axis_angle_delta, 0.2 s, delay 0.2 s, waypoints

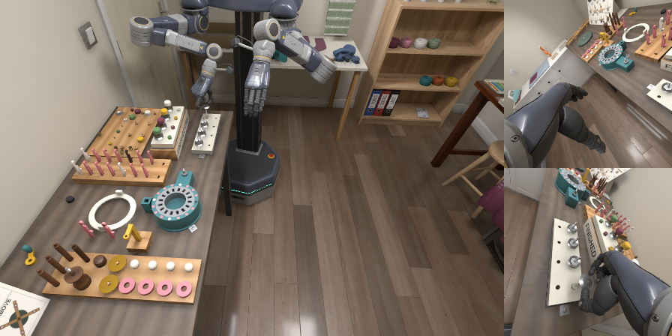R 402 -61 930, 0 0 -100, 95 -31 0, 17, tips 17 24 107, 17 68 108, 6 45 64, -10 42 57, -22 41 52. L 560 205 1097, 0 0 -100, -100 0 0, 96, tips 15 12 123, 21 -106 124, 4 -106 125, -13 -107 122, -28 -104 102. Base. Camera 1361 421 1629, -67 -18 -72, -27 96 1

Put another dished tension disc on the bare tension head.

right position: -0.1 0.0 -1.6; rotation: 0.97 -0.06 0.25 0.2; gripper: 0.2; thumb: 0.0 0.3 -0.1; index: 0.1 -0.5 -0.2; middle: 0.0 0.0 0.1; ring: 0.0 -0.1 0.1; little: 0.1 -0.1 0.1
left position: 0.0 -0.1 0.0; rotation: 0.37 -0.93 -0.05 0.1
base: 0.0 0.1 0.0
